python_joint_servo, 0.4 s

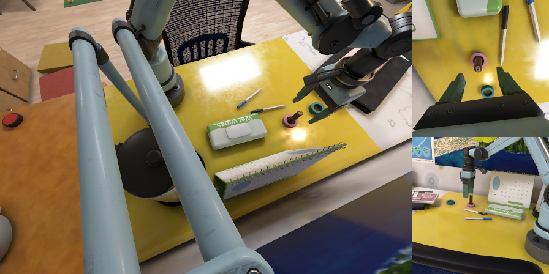R joints 35 40 116 0 90 -35, 397 -282 76, 0 0 -100, 0 100 0, 72. Camera 20 -388 440, 13 34 -93, 93 -36 0
arm.servo_j([0.618, 0.706, 2.026, 0.001, 1.571, -0.617])
arm.gripper.move(0.072)

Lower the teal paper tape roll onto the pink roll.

arm.servo_j([0.524, 0.962, 1.817, 0.000, 1.574, -0.524])
